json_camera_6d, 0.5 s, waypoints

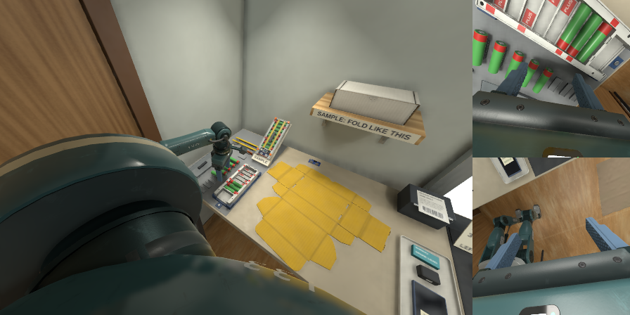R 455 290 -10, 0 75 66, 68 48 -55, 110. L -56 64 709, 0 75 66, -34 63 -70, 76. Base. Head 47 41. Camera 577, 0 -75 -66
{"right": {"position": [0.455, 0.290, -0.010], "rotation": [0.731, -0.450, 0.514, 0.683, 0.483, -0.549], "gripper": 0.110}, "left": {"position": [-0.056, 0.064, 0.709], "rotation": [0.941, 0.223, -0.253, -0.338, 0.626, -0.703], "gripper": 0.076}, "base": [0.000, 0.000, 0.000], "head": [0.819, 0.720]}

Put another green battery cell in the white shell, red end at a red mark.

{"right": {"position": [0.455, 0.290, -0.010], "rotation": [0.731, -0.450, 0.513, 0.683, 0.482, -0.549], "gripper": 0.110}, "left": {"position": [-0.084, 0.058, 0.728], "rotation": [0.827, -0.372, 0.421, 0.562, 0.550, -0.618], "gripper": 0.076}, "base": [0.000, 0.000, 0.000], "head": [0.818, 0.720]}
